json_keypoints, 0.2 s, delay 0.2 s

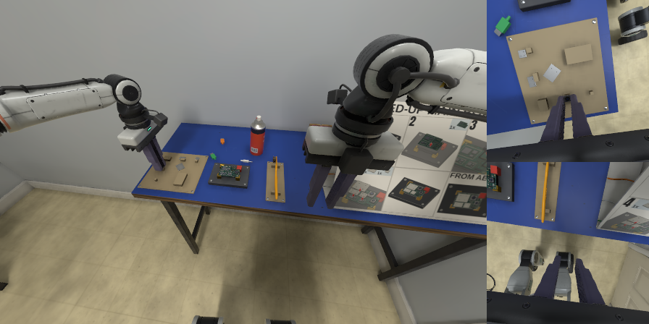R 360 -158 931, -8 1 -100, -9 -100 0, 30. L 550 307 828, 0 0 -100, -99 14 0, 12. Base. Head 2 45. Camera 151 3 1253, 71 2 -71, 4 -100 0
{"right": {"points": [369.4, -159.1, 1051.1, 362.5, -133.4, 931.5, 357.9, -182.9, 931.4]}, "left": {"points": [550.6, 306.4, 948.0, 534.3, 308.9, 828.0, 566.4, 304.4, 827.9]}, "base": [0.0, 0.0, 0.000], "head": [0.035, 0.786]}

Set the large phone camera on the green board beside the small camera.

{"left": {"points": [549.5, 267.1, 981.3, 534.6, 269.2, 861.3, 564.3, 265.2, 861.3]}}
